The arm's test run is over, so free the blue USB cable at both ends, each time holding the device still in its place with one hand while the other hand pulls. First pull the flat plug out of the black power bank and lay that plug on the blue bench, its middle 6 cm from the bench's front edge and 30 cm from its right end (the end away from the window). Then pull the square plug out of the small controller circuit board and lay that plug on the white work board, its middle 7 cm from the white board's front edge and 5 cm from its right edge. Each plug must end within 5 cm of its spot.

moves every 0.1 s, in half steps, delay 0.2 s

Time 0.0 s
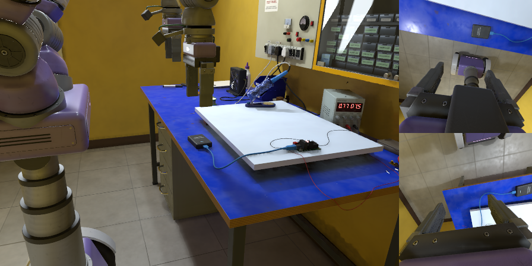C520 R499546422500600500469500595094e447443392 L477533513500600500531500405094e409442517

hold
R500504500 L500504500
R500512500e500512500 L500512500e500512500
R500526500e498528500 L500526500e500528500
R500538500e498540500 L500538500e500540500
R500546500e502544500 L500546500e502544500
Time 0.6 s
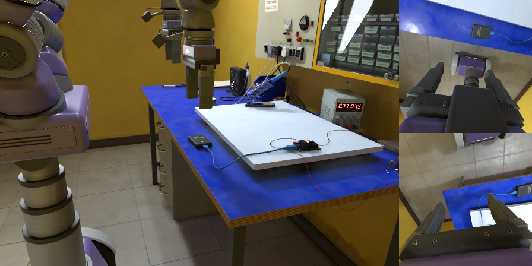C520 R499549422500600500469500595094e447446392 L477536513500600500531500405094e409445517

R500554500e506546501 L500554500e504544501
R500550500e504544501 L500550500e504542501
R500542500e500540500 L500542500e500540500
R500538500e498540500 L500538500e500540500
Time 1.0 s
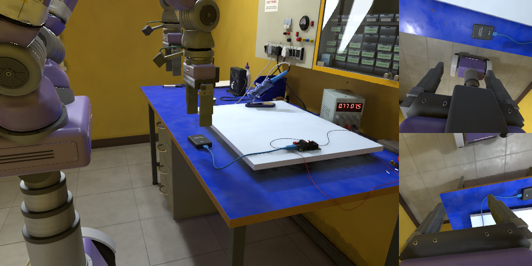C520 R499559422500600500469500595094e448453392 L477546513500600500531500405094e410452517

R500540500e500540500 L500538500e500540500
R500538500e498540500 L500538500e498540500
R500540500e500540500 L500540500e500542500
R500540500e500540500 L500540500e500540500
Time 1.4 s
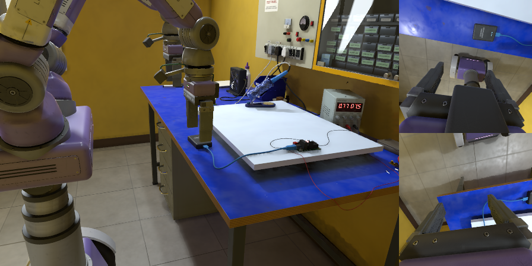C520 R499568422500600500469500595094e448463392 L477555513500600500531500405094e410461517

R500538500e500540500 L500538500e500540500
R500540500e500540500 L500540500e500540500
R500538500e500540498 L500540500e500540500
R500540500e500540500 L500540500e500540500
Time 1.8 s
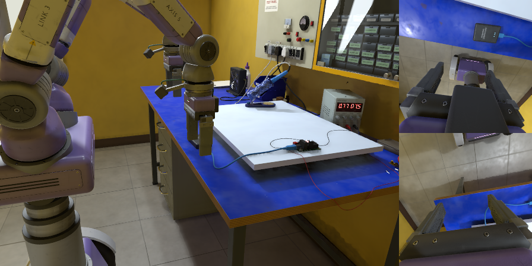C520 R499577422500600500469500595094e448471392 L477563513500600500531500405094e410470517

R500536500e498538499 L500534500e498540499
R500526500e493534498 L500524500e496536499
Re493518498 L500512500e496520499
R500502500
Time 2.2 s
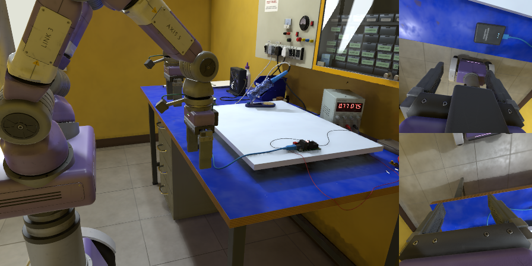C520 R499585422500600500469500595094e448480392 L477572513500600500531500405094e410479517

hold
hold
hold
R501502506502488500485 L504502499500512498496
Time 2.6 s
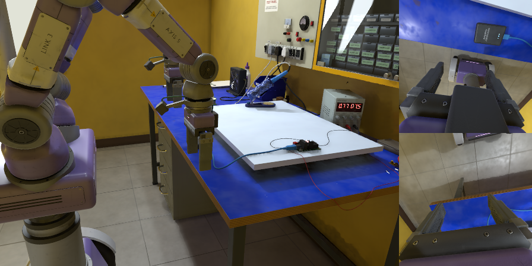C520 R499585422500600500469500595094e447483392 L477572513500600500531500405094e409481517

R501502514502474500469 L508502498497524495492
R505502528502466500500 L516506498496530493500
R507502539501464498460 L522508499496532493488
R508504552503464497460 L530510497496532493500
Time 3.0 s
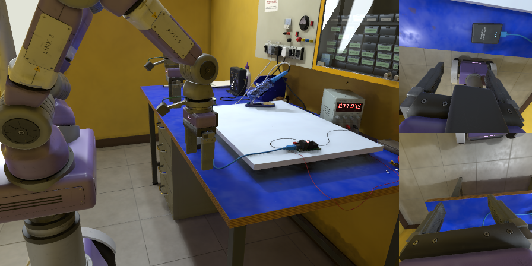C520 R500586424500600501457499590094e447483392 L478573513503600498519498402094e409482517

R509504562504462499460 L532512496496532493496
R510504568502462500465 L534512496496534491500
R510504568502464500500 L536514496496534491500
R508504568504464499500 L536516496496532491500
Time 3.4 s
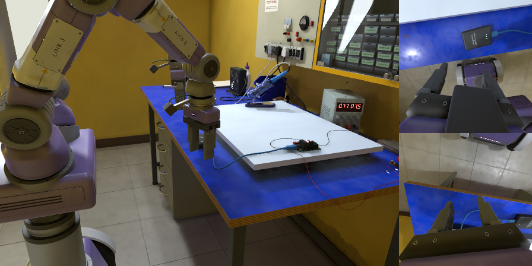C520 R502586436501600503433498575046e452485396 L485575512507600494494495400078e412484519

R510504568504462499500 L534520496498532492500
R510504568503462497500 L530522495498534492500
R510506568503464497500 L526526496496534491500
R510506568504464499500 L522530497496532491500
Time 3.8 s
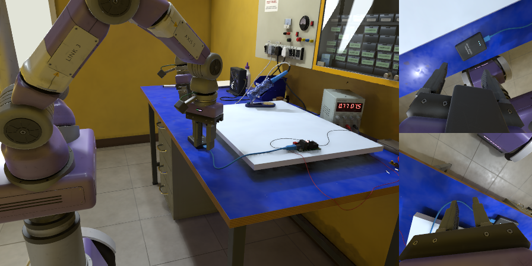C520 R504587451500600506415497553032e458489402 L492579511511599490469494405078e417488522

R510506568504462499500 L516532496496532493500
R508508568503462497500 L513534495496534493500
R508510566503464497500 L508536498496534491500
R507514564502464500500 L505536497496532491500
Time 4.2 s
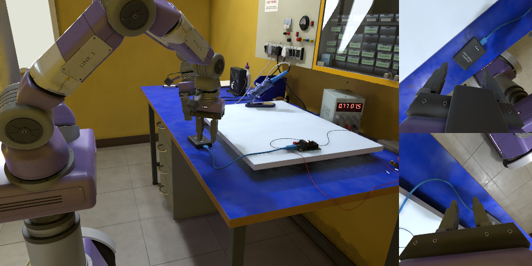C520 R506589468499600508403498523032e465496411 L497586510514597482442493419078e422495527

R506520560502464500500 L505534497496532493500
R504524550504462499500 L505530497496534493500
R502526541503462497500 L503526497496534493500
R501524531503464497500 L501520498496532491500
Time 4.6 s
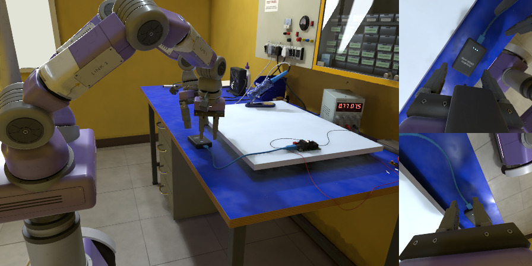C520 R507592480497600509400498498032e469502418 L498593509515596477425495434078e424499530

R499520523504464499500 L500516498496532491500
R499514513504468499500 L500510498496528493500
R500510508504474499500 L501506498499524494500
R501504504502486500500
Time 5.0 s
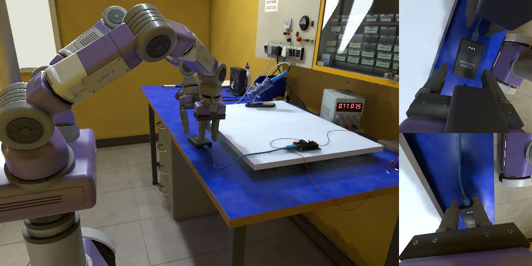C520 R507597486496599511404499470032e472508422 L498597509514594470411499454078e425505535

L500502500500504500500
hold
hold
R497514505 L501514494
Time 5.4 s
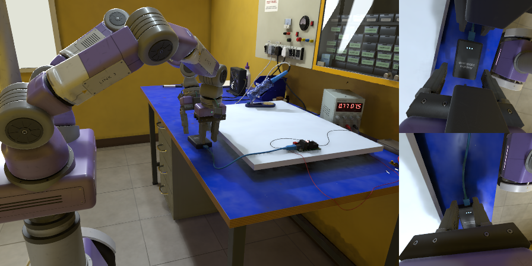C520 R507598487495599511408500462032e473510422 L498598509513594469407500462078e426507537

R494526508 L503526487
R496532507 L504530489
R499528504 L501526494
R499520502 L500520498
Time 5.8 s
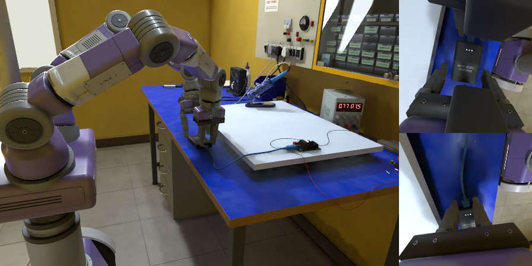C520 R506602488495599511407500462032e474511423 L499602507513594468407500462078e427508536

R498512500 L500514500
R500506500
hold
hold
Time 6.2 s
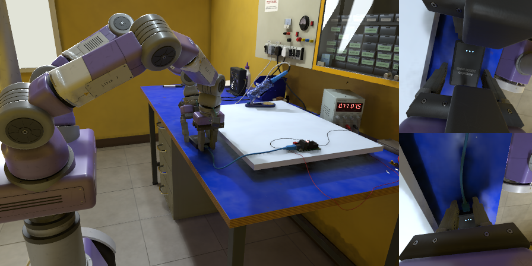C520 R506606488495599511407500462032e475514424 L499606506513594468407500462078e429510537

R500500500500500500468 L500500500500500500474
hold
hold
hold
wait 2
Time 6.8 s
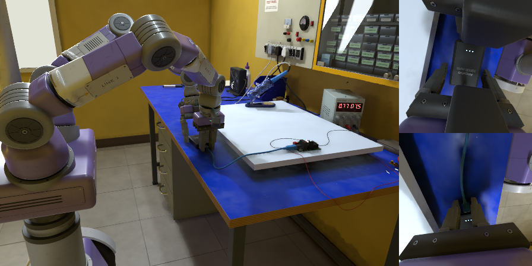C520 R506606488495599511407500462018e475514424 L499606506513594469407500462076e429510537

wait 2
R501500496 L500500502
R504500491 L499500504
R506500484
R509500477 L498500507500500500500
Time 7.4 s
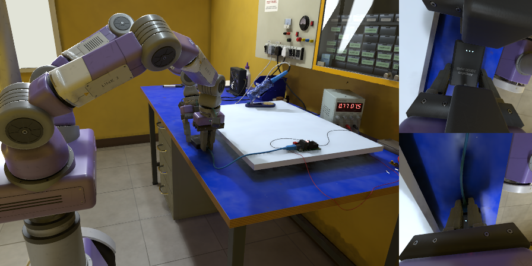C520 R506606488495599512407500462015e475514424 L499606506513594468407500462062e429510537

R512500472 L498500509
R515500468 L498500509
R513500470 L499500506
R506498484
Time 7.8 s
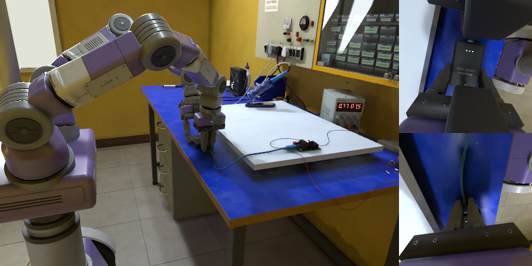C520 R508606484495599512407500462015e475513421 L499606507513594468407500463062e429510537

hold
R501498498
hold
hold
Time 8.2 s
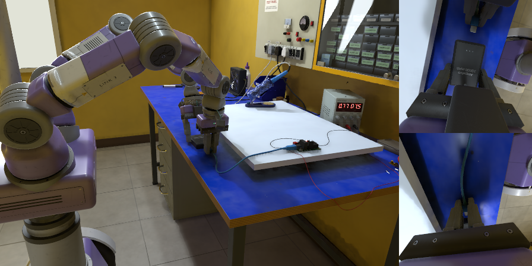C520 R509605481495599511407500462015e475512419 L499606507513594468407500462062e429510537

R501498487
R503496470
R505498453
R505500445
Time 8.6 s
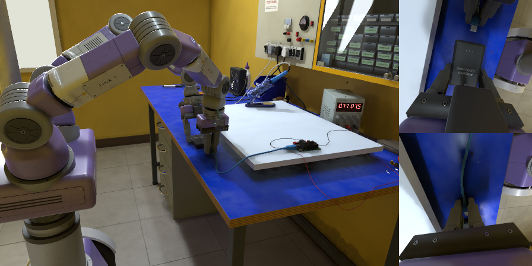C520 R509605480495599511407500462016e475512419 L499606507513594468407500462062e429510537

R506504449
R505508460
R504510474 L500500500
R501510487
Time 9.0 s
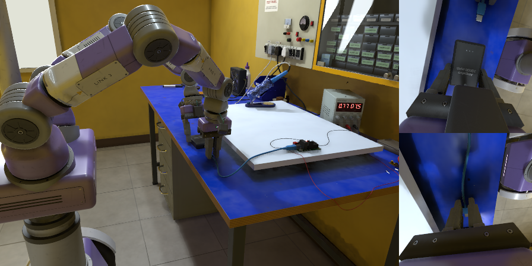C520 R510605470495599512407500462016e475509411 L499606507513594468407500462062e429510537

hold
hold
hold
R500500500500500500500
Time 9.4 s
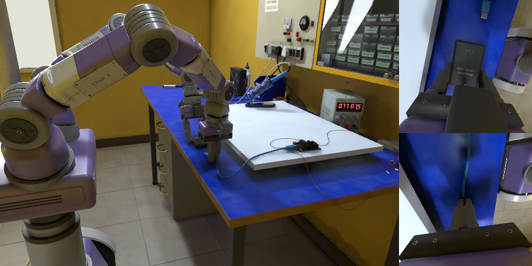C520 R511606466495599512407500462004e475509409 L499606507513594468407500462062e429510537

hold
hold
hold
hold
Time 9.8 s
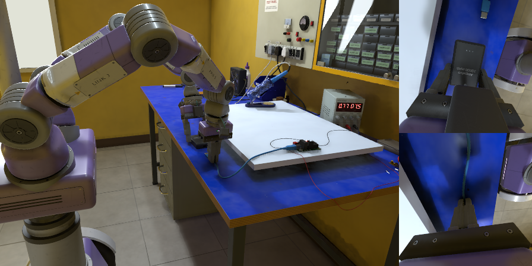C520 R511606466495599512407500462004e475509409 L499606507513594468407500462062e429510537

R500500500500500500533
hold
hold
hold
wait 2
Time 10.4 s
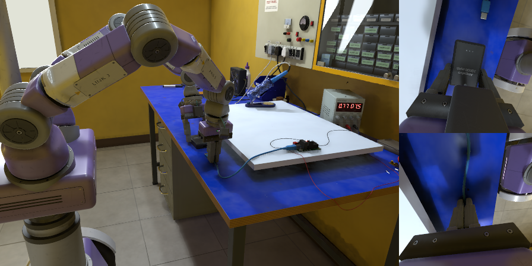C520 R511606466495599512407500462014e475509409 L499606507513594468407500462062e429510537

hold
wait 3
R496500511
R493498520
R490498527
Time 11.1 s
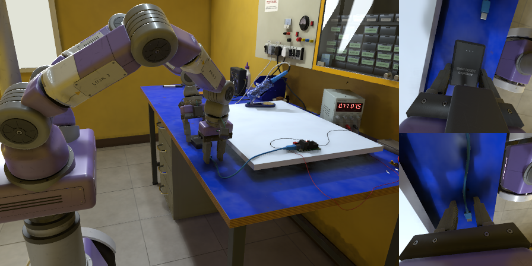C520 R511606466495599512407500462037e475509409 L499606507513594468407500462062e429510537

R488502528
R491506521
R495506512
R499504506
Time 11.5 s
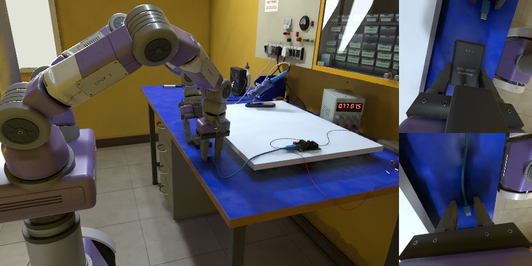C520 R509606472495599512407500462037e474509412 L499606507513594468407500462062e429510537

hold
R499502502500500500500
R498502500500500500463
hold
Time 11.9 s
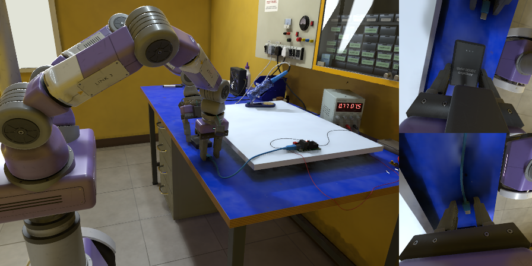C520 R508607473495599511407500462037e475510414 L499606506513594468407500462062e429510537

R500502500
hold
hold
hold
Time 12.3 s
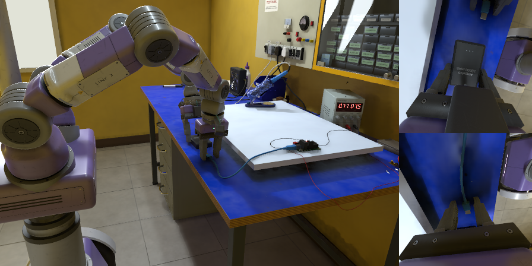C520 R508607473495599511407500462026e475510414 L499606507513594468407500462062e429510537

R500502500
hold
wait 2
R504496491
R507492480
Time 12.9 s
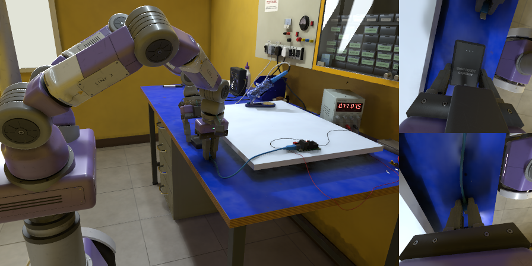C520 R508607473495599511407500462015e475510414 L499606507513594468407500462062e429510537

R512492472
R511498471
R509504475
R505506486
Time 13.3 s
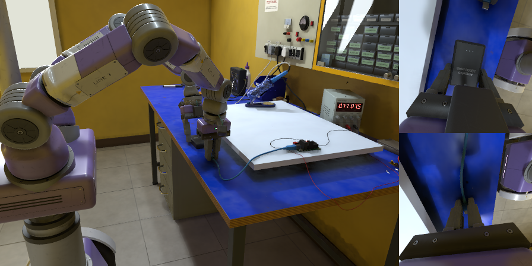C520 R510606469495599512407500462015e474509411 L499606507513594468407500462062e429510537

R503506495
hold
R502500500
hold
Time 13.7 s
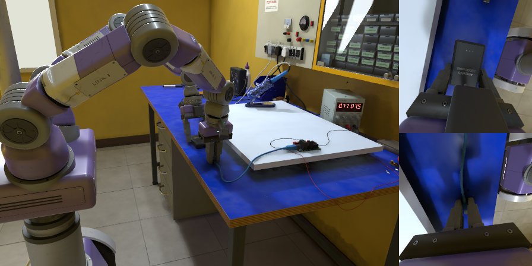C520 R511607466495599511407500462015e475509409 L499606507513594468407500462062e429510537

R500500500500500500515 L500500500500500500515
hold
hold
hold
hold
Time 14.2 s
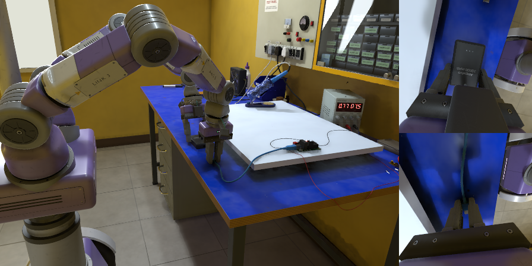C520 R511607466495599511407500462025e475509409 L499606507513594468407500462062e429510537

hold
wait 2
R502492500501494494500 L502492500497490497500
R504482501503486485500 L506480499496478491500
R506464501506482480500 L508460498495470487500
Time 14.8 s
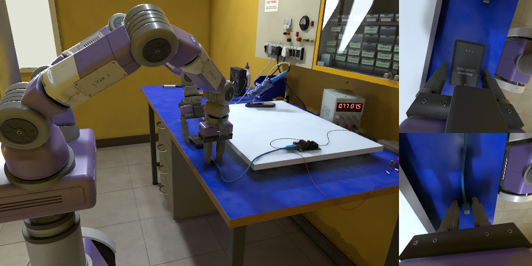C520 R511607466496599511408501462030e474508409 L499605506513594468408500462077e428510537

R510450500505482478500 L511444493493468487500
R520436499505482478500 L521430485493468487500
R533428500505482478493 L535424473495468487486
R552434496505482478500 L552436459495468489500
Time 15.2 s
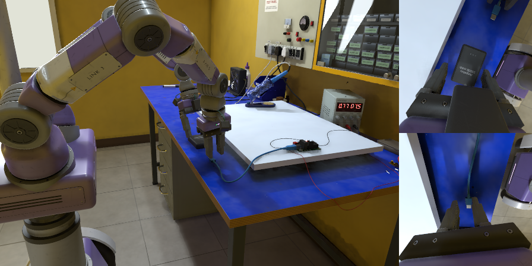C520 R513598466509598515415516450030e469500405 L501596505529590469419506442077e422501535

R572448493505482478485 L566454447493468487472
R584462492506482480500 L575468443493468487500
R587470494505482478486 L576476439495468487460
R588478491505482478500 L575480437495468487474
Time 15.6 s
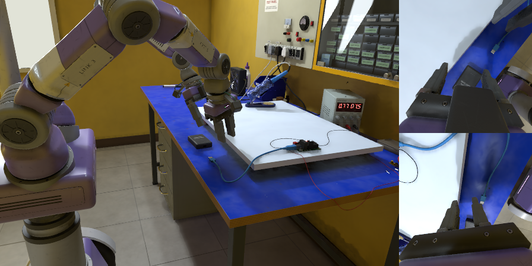C520 R524585465521596520425529441023e467498402 L511584497543586473434509425076e423495527

R588482491505482478492 L574484439495468487474
R591484493505482478500 L576490439495468487500
R591486495507482476500 L576494439495468487500
R590492491507482476500 L574500439495468487500
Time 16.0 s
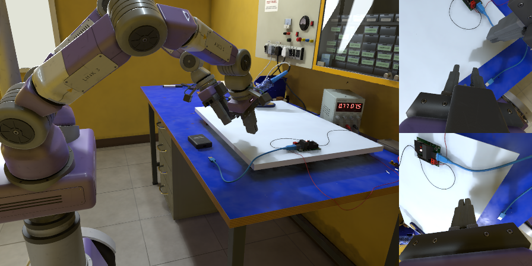C520 R543580464533590528439542433000e471504400 L528579484556581482455511411021e432494509

R590494491505482478500 L574504441494468485500
R589498493505482478500 L574506441494466485500
R585502494507482478500 L571508444495466487500
R575502496507482476500 L562510450495468487500
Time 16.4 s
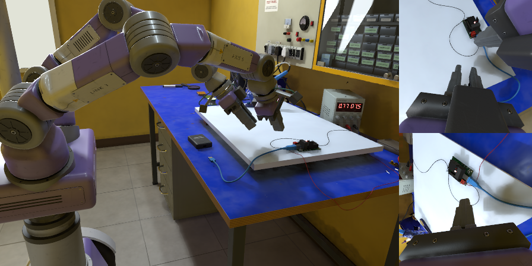C520 R563578462543583537457554427000e477515399 L544579471567574493479510403021e440499485

R565500497505482476500 L552510461495468487500
R553498500505482478500 L542508469495466487500
R543500498505482478500 L533506476495468487500
R529500499506484480500 L521504485495472487500
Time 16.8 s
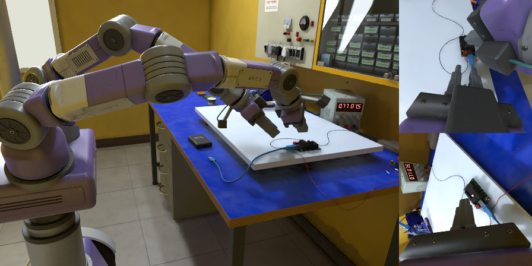C520 R580578461550573546478562425000e483529401 L558580460574567507504506400021e446513463

R516498500504488483500 L513502495495476489500
R506498501502492489500 L506502499497486495500
hold
R500500502
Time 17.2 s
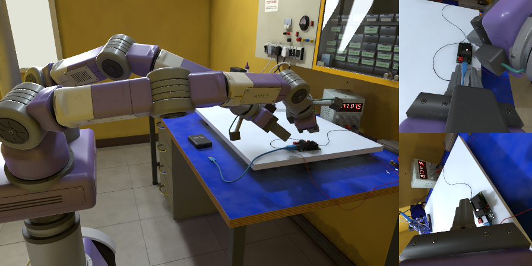C520 R586578461554564555496567426000e485538401 L564581456577561521526501403021e447526452

hold
L500500500
hold
hold
R499500502
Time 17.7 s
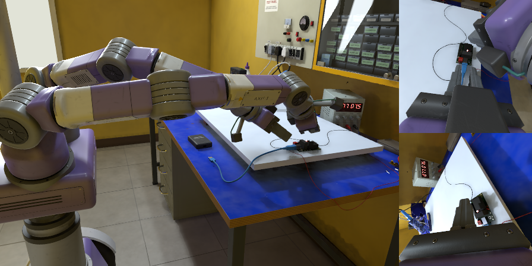C520 R587578461554563556498567426000e485538401 L564581456577560522528500404021e447527452

hold
hold
hold
R513516509502502500500 L518514506500502500500
R523530517 L534526512
